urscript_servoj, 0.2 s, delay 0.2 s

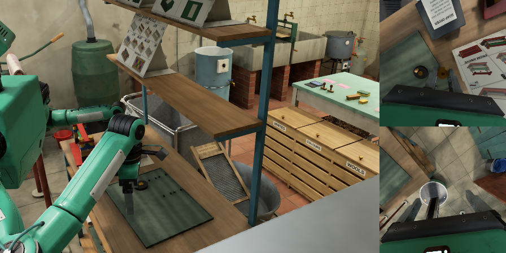R joints 72 53 -53 116 -90 115 -120, 506 -279 1346, 0 0 -100, 0 -100 0, 110. L joints -22 47 23 112 52 -99 172, 356 554 1041, 0 -1 -100, 16 99 -1, 26. Torso joints 902. Base. Camera 621 -1097 1957, 5 90 -44, 100 -5 0
servoj([1.2652, 0.9201, -0.9209, 2.0215, -1.5660, 2.0113, -2.0990]) # right
rq_move(0) # right
servoj([-0.3899, 0.8131, 0.4029, 1.9469, 0.9007, -1.7205, 3.0008]) # left
rq_move(195) # left
set_torso([0.902])
set_base([0.000, 0.000, 0.0000])

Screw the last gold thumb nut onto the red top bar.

servoj([1.2658, 0.9190, -0.9216, 2.0207, -1.5667, 2.0120, -2.0993]) # right
servoj([-0.5856, 0.7513, 0.7049, 1.9126, 0.9372, -1.7254, 2.9353]) # left
rq_move(255) # left
set_base([0.000, 0.000, 0.0001])
